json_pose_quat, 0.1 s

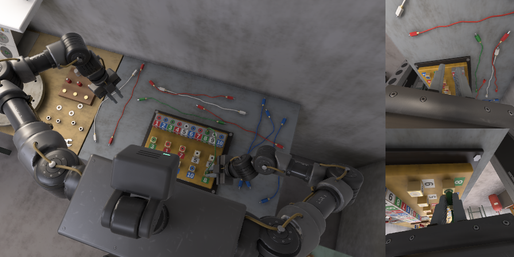R 255 -67 87, -16 59 -79, -97 -26 0, 13. L 412 380 197, -13 -28 -95, 91 -42 0, 21. Base. Camera 83 -101 1238, 27 13 -95, 32 -95 -4
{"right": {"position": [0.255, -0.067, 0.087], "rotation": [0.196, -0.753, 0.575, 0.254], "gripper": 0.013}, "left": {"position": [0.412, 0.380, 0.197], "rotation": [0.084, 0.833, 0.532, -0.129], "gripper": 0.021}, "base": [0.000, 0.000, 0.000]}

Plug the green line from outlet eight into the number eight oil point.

{"right": {"position": [0.255, -0.067, 0.078], "rotation": [0.194, -0.753, 0.576, 0.250], "gripper": 0.000}, "left": {"position": [0.413, 0.380, 0.197]}}
